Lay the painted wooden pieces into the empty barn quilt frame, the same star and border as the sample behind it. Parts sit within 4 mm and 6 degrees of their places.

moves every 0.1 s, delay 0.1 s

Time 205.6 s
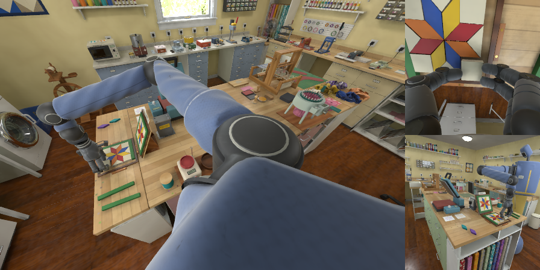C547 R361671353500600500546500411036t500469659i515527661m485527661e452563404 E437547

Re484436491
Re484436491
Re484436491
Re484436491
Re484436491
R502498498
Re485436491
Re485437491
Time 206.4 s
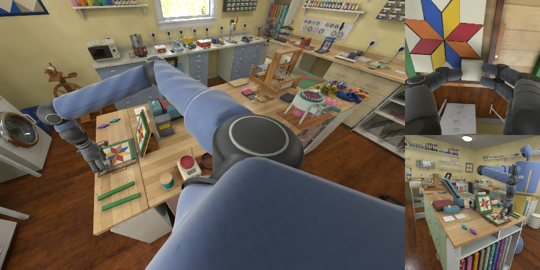C547 R361671353500600500546500411036t500469659i515527661m485527661e452563404 E437547

Re484436491
Re484436491
Re484436491
Re484436491
Re484436491
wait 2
R501500499500500499500e496498498
R500502499e496494498
R499504499501500500500e494495497
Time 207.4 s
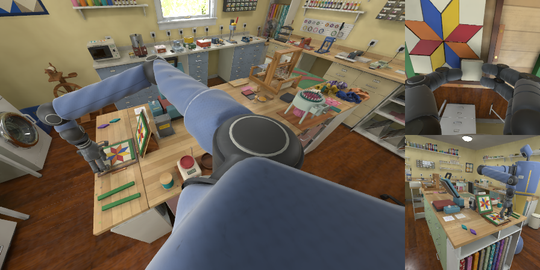C547 R362672353500600500546500411036t500469659i515527661m485527661e452562404 E437547

R499506499e494494497
R500505499e496495498
R501504501e497495499
R501503502e499495500
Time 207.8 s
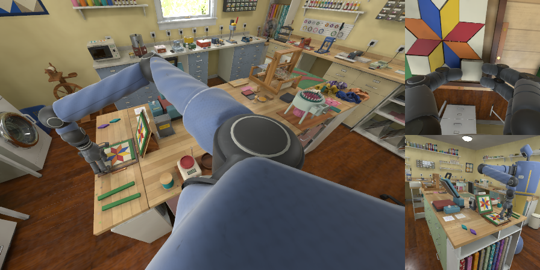C547 R361675353501600501546501411036t500469659i515527661m485527661e450559403 E437547

R501501502e498494501
R501499501e497491500
Re498492499
hold
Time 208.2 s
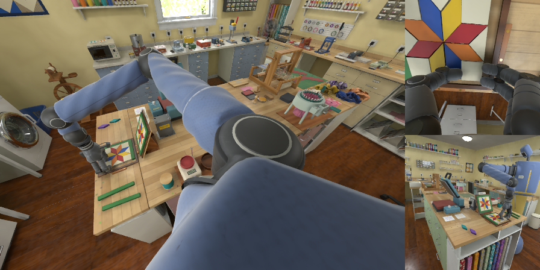C547 R361676354501600501546501411036t500469659i515527661m485527661e449555403 E437547

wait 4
Rt500502499i500498499m500498499
Rt500500499i500499500m500499500
R500498499t500498500i500502500m500502500
Rt500497500i500503500m500503500
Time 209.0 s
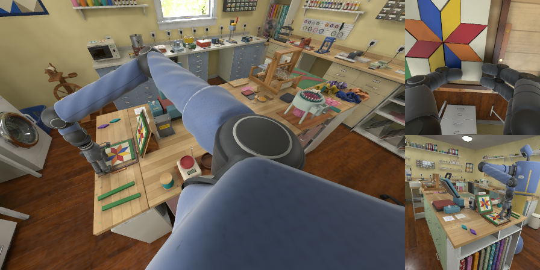C547 R361676354500600501546501411036t500469659i515527661m485527661e449554403 E437547

R500497498i500505500m500505500e498496499
R501495498t500499500
R501490498e498485498
R502487497i500500499m500500499e499482499
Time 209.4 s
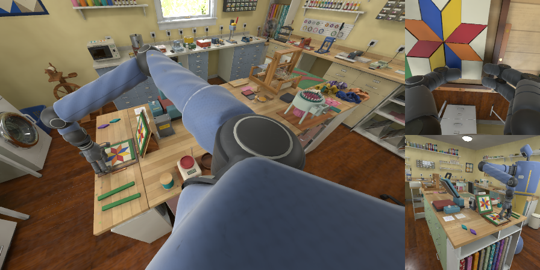C547 R361675354500600501546501411042t500466659i515531661m485531661e449552403 E437547

R508485490t500501499
R516488482t500501500e502492501
R527495471t500501500e502486500
R535497462500499500500e502487500
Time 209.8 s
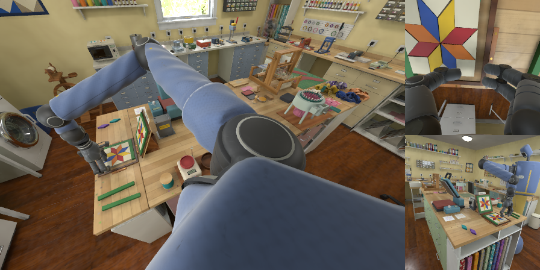C547 R365671350500600501546501411042t500467659i515531660m485531660e449546403 E437547

R541500456e501498500
R541500455499499499500e499502500
R539502457
R534501462499499499500
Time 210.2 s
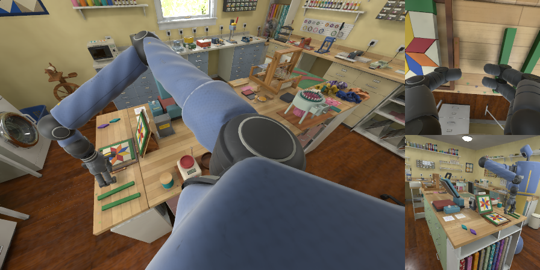C547 R381670332500600501547501412041t500467659i515531660m485531660e449541402 E437547

R525501472
R514499482
R507499491
hold
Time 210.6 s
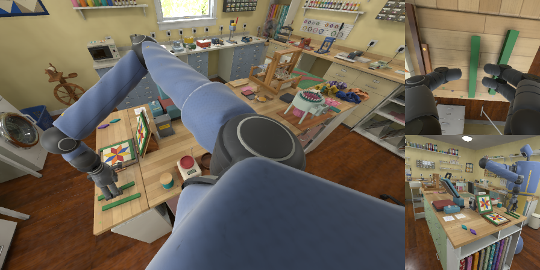C547 R392671320500600501548500412041t500467659i515531660m485531660e447544401 E437547

hold
hold
hold
R500499498
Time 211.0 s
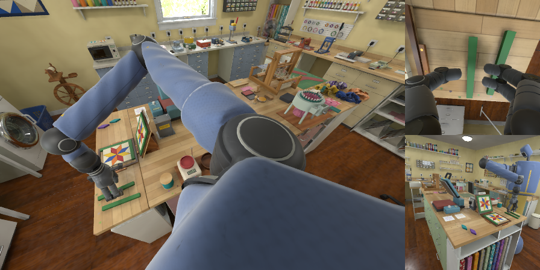C547 R393671320501600500548500412041t500467659i515531660m485531660e447544401 E437547

hold
R500500497
hold
hold
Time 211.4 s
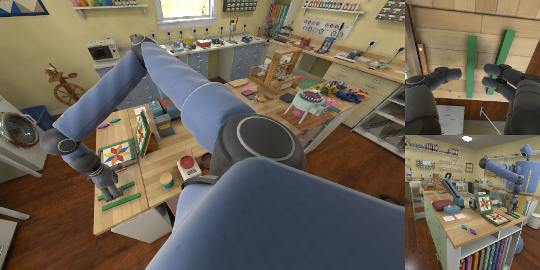C547 R393672319501600500548500412041t500467659i515531660m485531660e447544401 E437547

hold
R499503500500500501500t500509500i500492500m500492500
R499507500t500502499i500499500m500499500e501505500
R499511500t500503499i500498500m500498500e499507499
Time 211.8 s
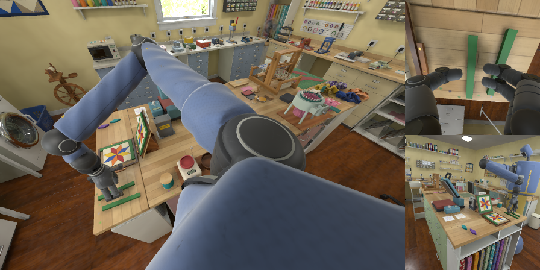C547 R392672319500600500548500412039t500469659i515530660m485530660e447545401 E437547

R499513500t500502500i500495500m500495500e500508501
R499510499i500495500m500495500e501509501
R500506498i500495500m500495500
R501502499t500503500i500496500m500496500
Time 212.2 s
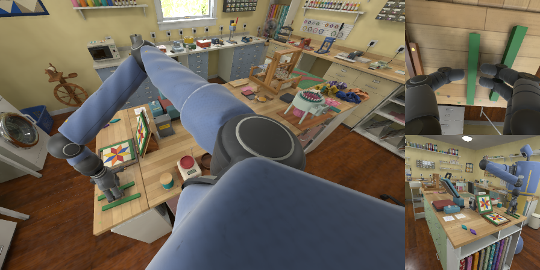C547 R392677320500600500548500412028t500473659i515524660m485524660e446546401 E437547

Rt500503500
Rt500503500
Rt500500499
Rt500501498i500498499m500498499
Rt500500499i500499500m500499500
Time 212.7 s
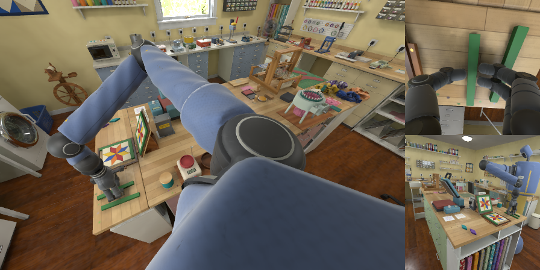C547 R392677320500600500548500412022t500476659i515521660m485521660e446547401 E437547

Rt500502500i500498500m500498500
R501499499i500501501m500501501
Ri500499500m500499500
Rt500501501i500501500m500501500
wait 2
Rt500505500i500495500m500495500
Ri500495500m500495500
Rt500505500
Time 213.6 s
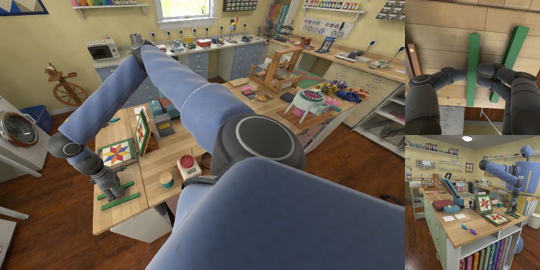C547 R392677320500600500548500412018t500479659i515520660m485520660e446547401 E437547

Rt500504500i500495500m500495500
Rt500500499i500499499m500499499
Rt500502497i500498498m500498498
R500497499t500502497
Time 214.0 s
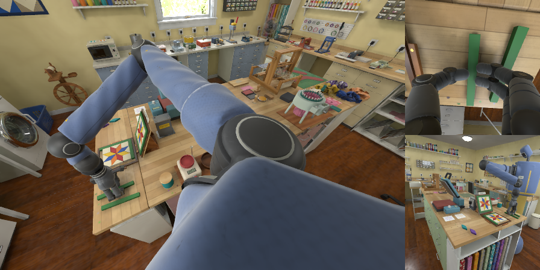C547 R392677320500600500548500412012t500482659i515516660m485516660e446547401 E437547

R500494499t500504498i500497499m500497499
R501489499
R501483500
R498481507
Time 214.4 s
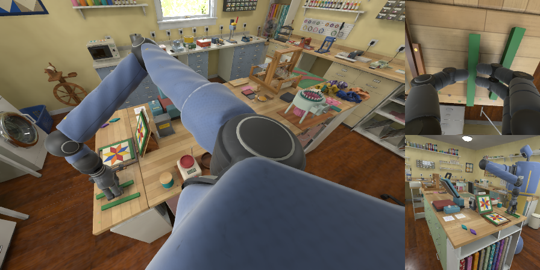C547 R392675320500600500548500412012t500482659i515516660m485516660e446546401 E437547

R495484518
R490489532
R487495546500501500500e527495515
R485500553e525497513
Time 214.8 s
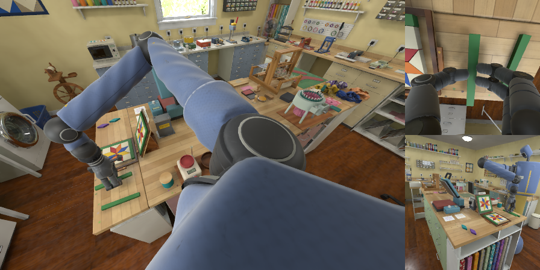C547 R389668331500600500548500412012t500482659i515516660m485516660e453541405 E437547

R485500552e523500512
R487500543501501501500e519501510
R492500527
R496499514
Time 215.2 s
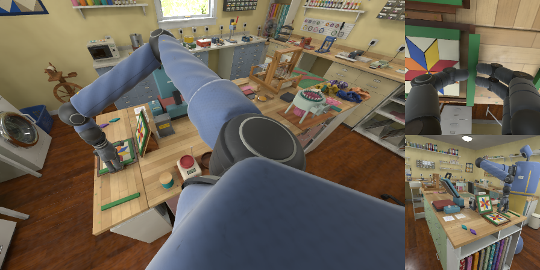C548 R383669352500600500547500412012t500482659i515516660m485516660e462540409 E437547

R498498504
hold
hold
R501499499
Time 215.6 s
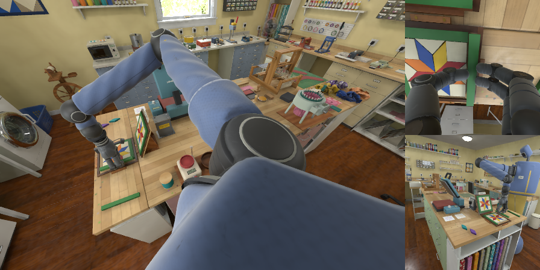C547 R382669355499600500547500412012t500482659i515516660m485516660e464540410 E437547

R501500499
R501502499500501500500
R500504499
R500505499
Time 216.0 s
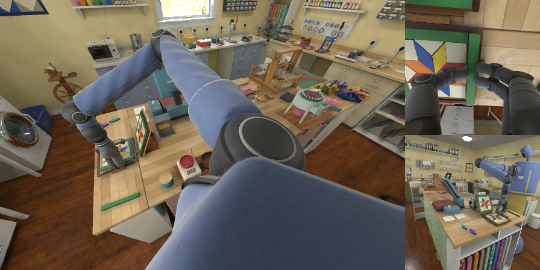C547 R382670355500600500546500411012t500482659i515516660m485516660e464541410 E437547

R501505499
R501505499
R500503500
R500501501
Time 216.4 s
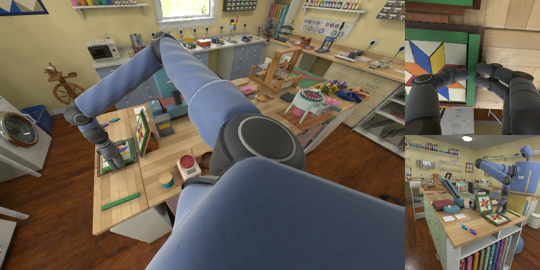C547 R382673355500600500546500411012t500482659i515516660m485516660e463543410 E437547

R500500502
R501501501
R501501500
R500501499
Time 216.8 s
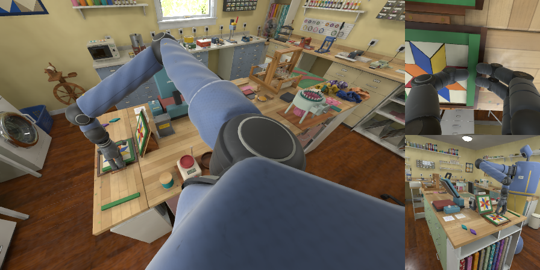C547 R382674356500600500546500411012t500482659i515516660m485516660e464543410 E437547

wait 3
Rt500502499i500498499m500498499
Rt500500499i500499500m500499500
Rt500498500i500502500m500502500
Rt500497500i500503500m500503500
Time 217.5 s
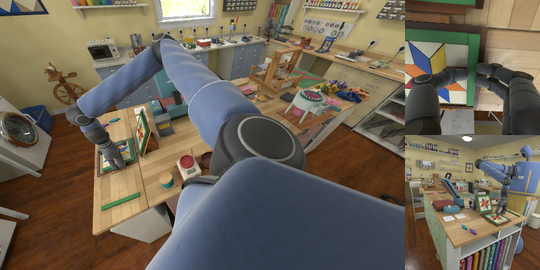C547 R382675356499600500546500411012t500482659i515516660m485516660e464544410 E437547

Rt500497500i500504500m500504500
hold
hold
hold
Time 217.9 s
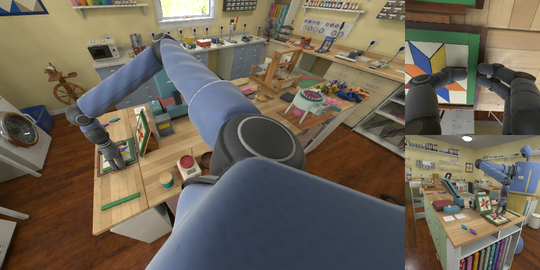C547 R382675356499600500546500411019t500478659i515520660m485520660e464544410 E437547

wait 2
R501497499
R501495499
R500490498
R501487497
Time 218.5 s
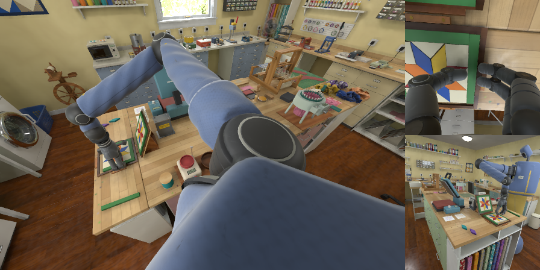C547 R382673356499600500546500411019t500478659i515520660m485520660e464543410 E437547

R504487491500501500500
R508489482e500495500
R514493468500501500500e494498497
R519497457500502500500e490501495
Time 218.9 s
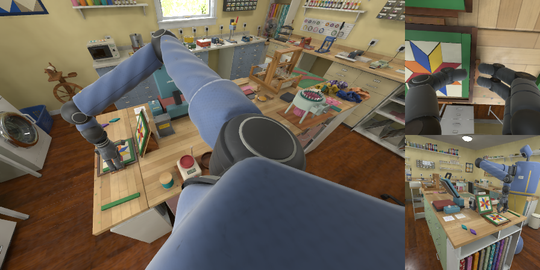C547 R384669352499600500545500411019t500478659i515520660m485520660e464541410 E437547

R522500450500502499500e483502492
R523500447500502499500
R524500445500502499500
R524502446499503499500
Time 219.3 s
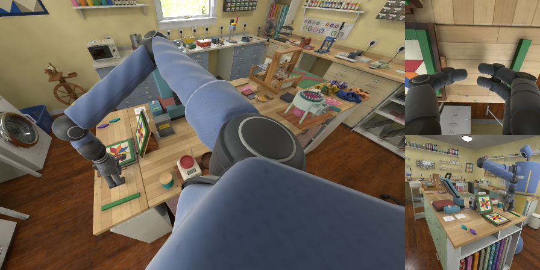C547 R394669329499600501542501409019t500478659i515520660m485520660e456541407 E437547

R522501451e476507485
R519500457500502500500e476503485
R514499469
R508499481
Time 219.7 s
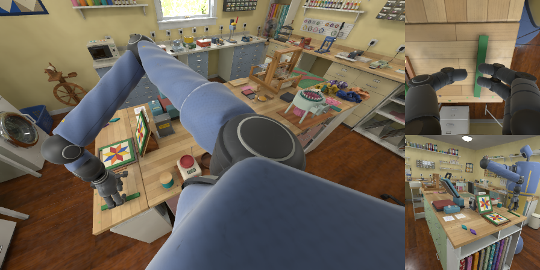C547 R403670309499600501539501408019t500478659i515520660m485520660e444543399 E437547

R504500491499500499500
hold
R501499499
hold
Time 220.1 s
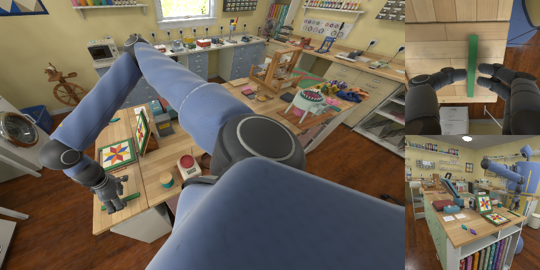C547 R404670306500600500538500408019t500478659i515520660m485520660e441544397 E437547

hold
R500503499
R499509499
R499513498
R499514498501500500500
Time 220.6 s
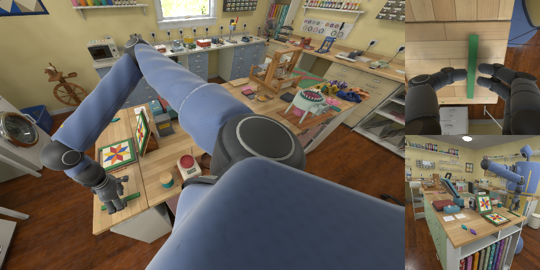C547 R404671306500600500539500408019t500478659i515520660m485520660e441546398 E437547

R500511499
R501506498
R501502498
hold
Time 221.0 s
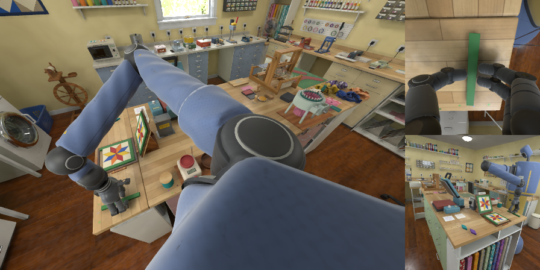C547 R404677306500600501539500408019t500478659i515520660m485520660e440550397 E437547

hold
hold
R500498499t500507500i500495500m500495500
hold
Ri500495500m500495500
